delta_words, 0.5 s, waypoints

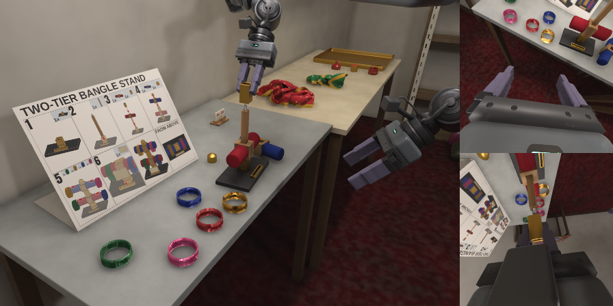R 46 274 868, -26 79 -56, 91 1 -41, 26. L 263 370 625, -71 69 13, 19 1 98, 88. Base. Camera 532, 0 47 88, 100 -1 0

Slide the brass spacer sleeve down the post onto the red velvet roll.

R left 1 down 10 tipright 1 close 26 L right 0 B500500500
